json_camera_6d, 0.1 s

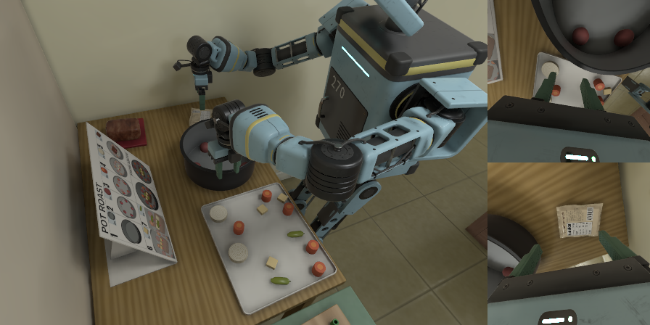R -174 -261 1164, -8 69 72, -19 -72 66, 110. L -49 28 885, -6 72 69, 87 -30 40, 48. Base. Camera 808, 8 -68 -72
{"right": {"position": [-0.174, -0.261, 1.164], "rotation": [-0.978, 0.084, -0.191, -0.192, -0.724, 0.663], "gripper": 0.110}, "left": {"position": [-0.049, 0.028, 0.885], "rotation": [-0.495, -0.626, 0.602, 0.866, -0.305, 0.396], "gripper": 0.048}, "base": [0.000, 0.000, 0.000]}

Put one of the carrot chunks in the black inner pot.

{"right": {"position": [-0.174, -0.261, 1.165], "rotation": [-0.978, 0.084, -0.190, -0.191, -0.724, 0.663], "gripper": 0.110}, "left": {"position": [-0.030, 0.087, 0.859], "rotation": [-0.489, -0.518, 0.702, 0.872, -0.301, 0.386], "gripper": 0.048}, "base": [0.000, 0.000, 0.000]}
